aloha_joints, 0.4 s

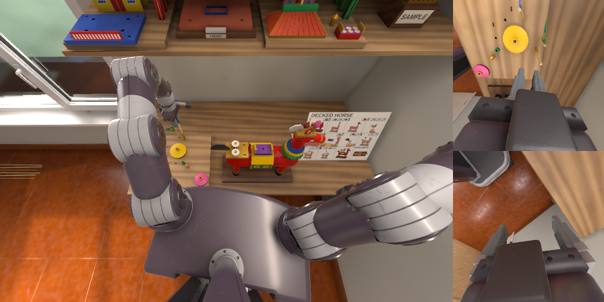R joints 57 25 43 109 12 3 -137, 218 -424 211, 2 -1 -100, 93 -36 2, 94. L joints 21 44 26 76 0 35 70, 485 353 241, 0 0 -100, 100 2 0, 19. Torso joints 866. Base. Camera 5 10 962, 45 8 -89, 17 -99 0
[0.371, 0.766, 0.446, 1.321, 0.000, 0.604, 1.222, 0.20, 0.991, 0.429, 0.745, 1.902, 0.204, 0.050, -2.398, 1.00, 0.866, 0.000, 0.000, 0.000]

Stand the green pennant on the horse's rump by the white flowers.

[0.427, 1.057, 0.347, 1.040, -0.004, 0.686, 1.321, 0.20, 0.994, 0.428, 0.747, 1.900, 0.204, 0.050, -2.401, 1.00, 0.866, 0.000, 0.000, 0.000]
